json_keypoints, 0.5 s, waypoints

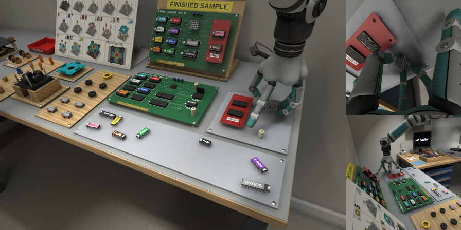R 769 -63 22, 0 0 -100, 35 -94 0, 41, tips 0 -28 147, 111 -36 131, 17 23 147, -17 23 147, -111 -36 130. Camera 269 -257 406, 48 60 -64, 74 -67 -7
{"arm": {"points": [769.5, -62.9, 141.7, 758.7, -34.1, 21.8, 780.3, -91.2, 21.7], "thumb": [0.0, -28.5, 146.6], "index": [111.0, -36.1, 130.9], "middle": [16.9, 23.1, 146.7], "ring": [-16.7, 23.0, 146.8], "little": [-111.5, -36.2, 130.5]}}

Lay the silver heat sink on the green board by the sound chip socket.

{"arm": {"points": [769.5, -63.0, 142.0, 761.3, -40.7, 22.0, 777.9, -84.9, 21.9], "thumb": [0.0, -20.9, 146.6], "index": [113.2, -37.1, 128.6], "middle": [12.5, 17.2, 146.8], "ring": [-12.4, 16.1, 146.9], "little": [-112.5, -36.2, 129.5]}}
